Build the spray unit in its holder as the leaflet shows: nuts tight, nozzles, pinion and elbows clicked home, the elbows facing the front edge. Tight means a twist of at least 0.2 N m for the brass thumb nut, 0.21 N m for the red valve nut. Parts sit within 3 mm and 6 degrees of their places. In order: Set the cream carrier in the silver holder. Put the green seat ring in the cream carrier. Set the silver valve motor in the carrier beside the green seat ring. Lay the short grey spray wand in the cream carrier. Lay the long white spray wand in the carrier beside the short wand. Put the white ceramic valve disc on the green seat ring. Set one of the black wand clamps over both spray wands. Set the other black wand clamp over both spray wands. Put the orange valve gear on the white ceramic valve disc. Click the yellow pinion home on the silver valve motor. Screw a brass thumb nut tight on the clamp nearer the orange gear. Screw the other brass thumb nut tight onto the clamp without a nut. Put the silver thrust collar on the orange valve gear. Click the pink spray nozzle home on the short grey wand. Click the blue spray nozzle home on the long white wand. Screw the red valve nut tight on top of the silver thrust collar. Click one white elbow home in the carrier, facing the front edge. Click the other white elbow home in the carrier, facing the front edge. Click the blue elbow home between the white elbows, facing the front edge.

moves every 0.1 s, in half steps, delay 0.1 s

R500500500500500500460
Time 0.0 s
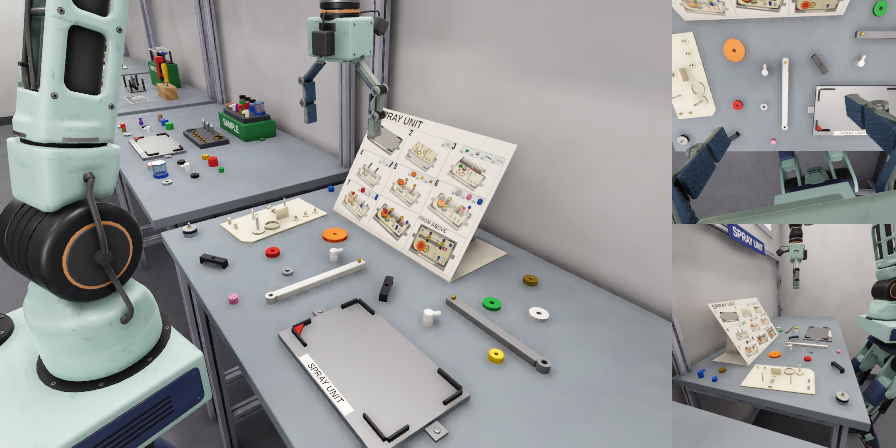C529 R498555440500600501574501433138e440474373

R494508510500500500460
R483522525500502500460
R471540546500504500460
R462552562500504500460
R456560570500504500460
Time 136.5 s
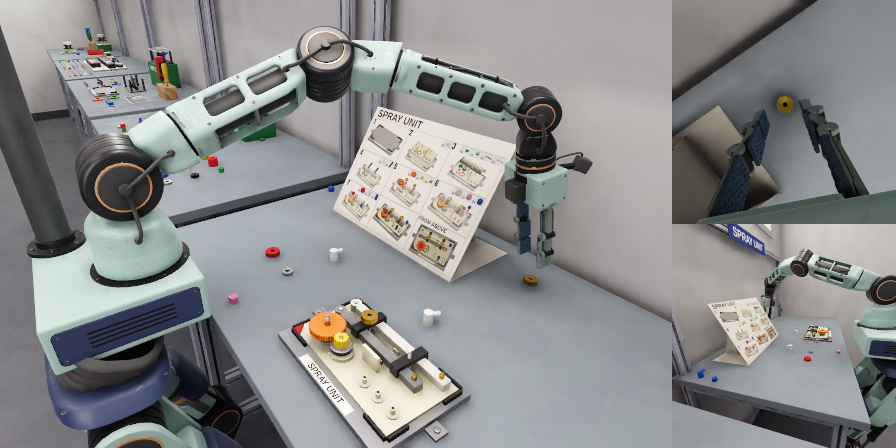C529 R592613427521598506529500404044e491527435

hold
R499500502
hold
R500504500500500500500
R495516496
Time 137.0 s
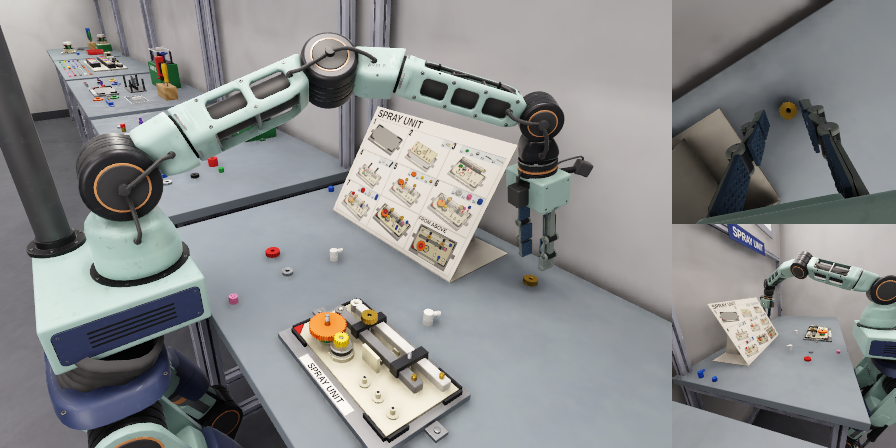C529 R593615428521597507531500405044e492529434

R494530495
R495538496
R497540496
R501534498
R504526500
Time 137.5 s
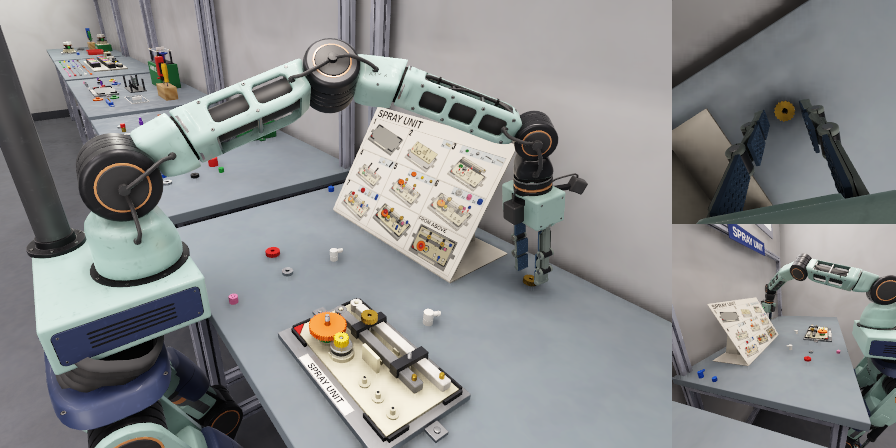C529 R592623427521597507531500405044e493531434

R504514500
hold
hold
R497498501500500500460
R499500502500500500460
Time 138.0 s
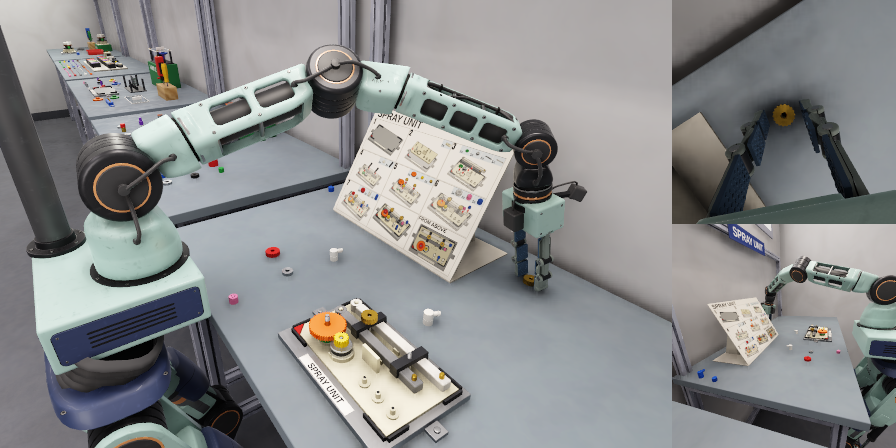C529 R593626427521597507531500405043e494534434

R500500500500500500460
hold
hold
R500500500
R500498500
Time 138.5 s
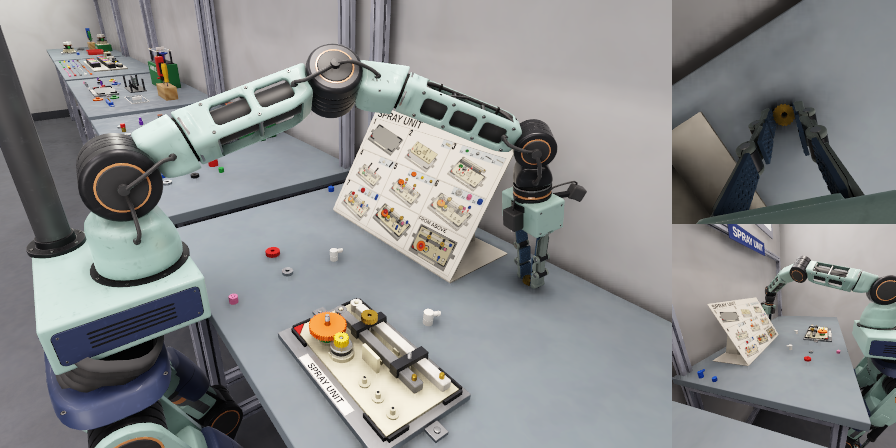C529 R593626427521597507531500405026e493533434

R500482500
R500466500
R500460500
R500468500
R500482500
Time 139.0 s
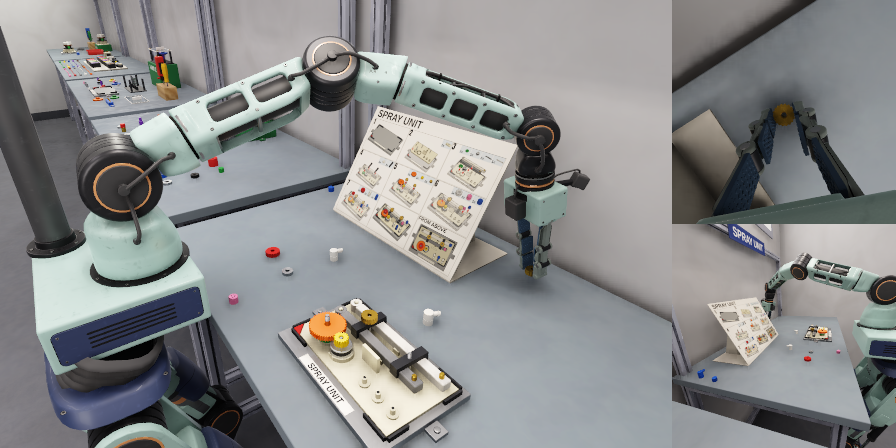C529 R593620427522597507531500405026e493531434

hold
hold
R500500500
hold
R500488500
R496466498500498500500
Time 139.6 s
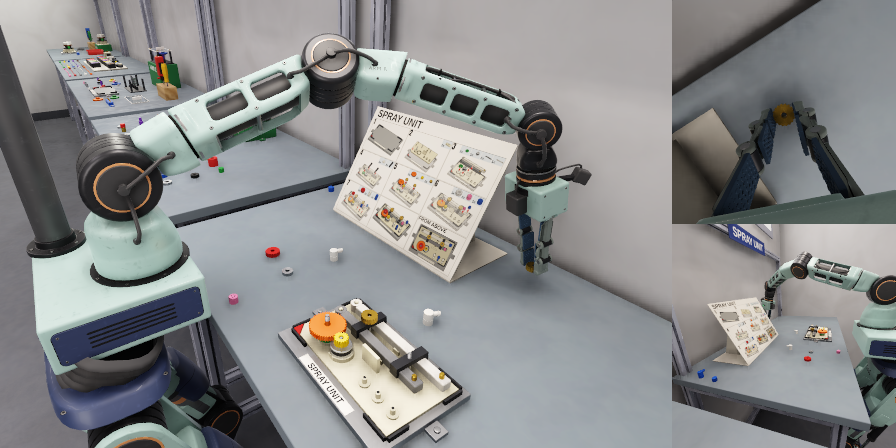C529 R593618427521597507531500405026e492530433

R483454485500486500500e486466498
R457456464500466500500e476442490
R436472444502452501500e472428480
R424486437501444503500
R421498433499438502500
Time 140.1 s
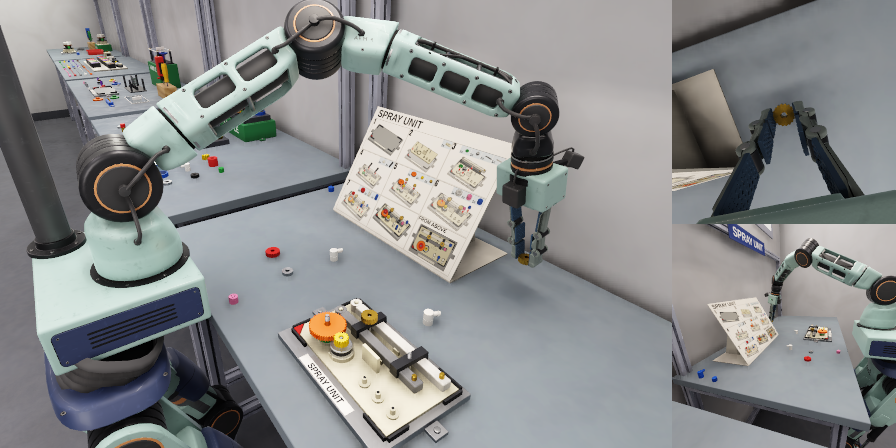C529 R582609418520597513555500417026e487517431

R419502434499436502500
R418500431501438503500
R419498432501438503500e487464454
R419500432499438502500
R419500432499438502500
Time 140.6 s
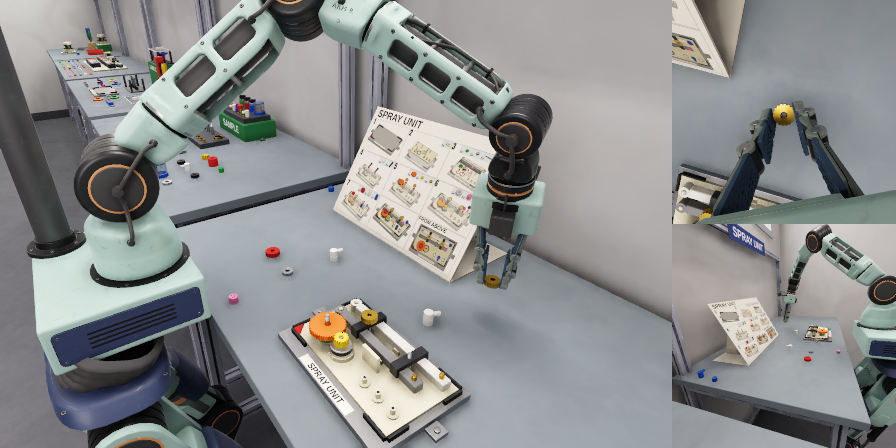C529 R560609400510597521592499461026e482502418

R419500432499438502500
R420500430499438502500
R421500433499438502500e487482463
R419498432501438503500e487484467
R420500435501438503500e487484467
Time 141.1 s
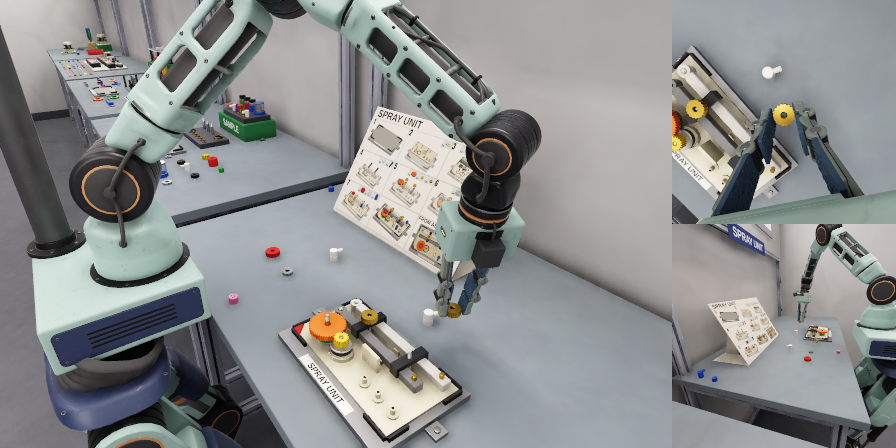C529 R539609381496597522598499518026e478495406

R425504435499442502500e486484469
R438512448499456502500e490490475
R461520466500476500500e496498480
R479520483e501500485
R492510494e500500491
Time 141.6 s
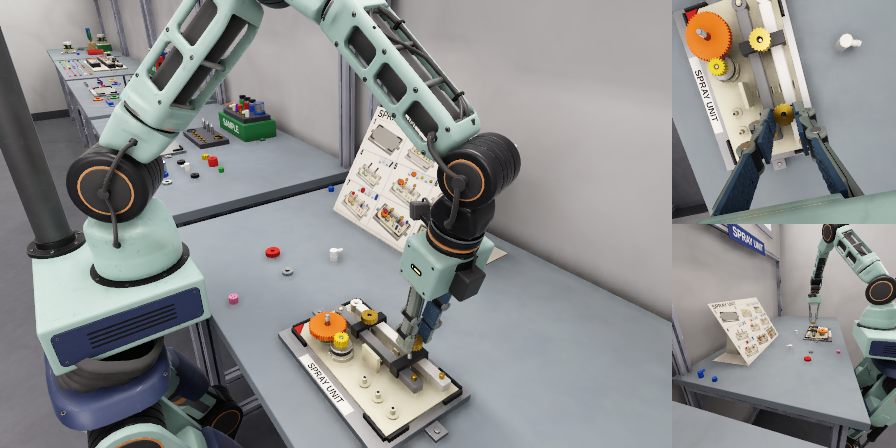C529 R523612368488597519584500554026e475492398

hold
hold
hold
R500502500
R498504499501500498500e494496488
R498508499e494494484
